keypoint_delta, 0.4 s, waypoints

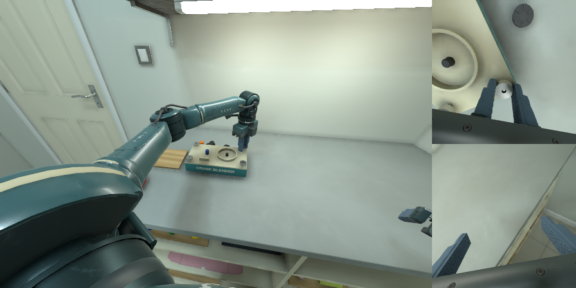R 421 286 114, 57 70 43, 59 1 -81, 110. L 121 372 533, 0 100 0, 73 0 68, 25. Base. Head 39 34. Camera 439, 0 56 83, 100 0 0

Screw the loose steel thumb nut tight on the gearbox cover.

R500500500 L500501500529499463475500537 B500500500 E499500
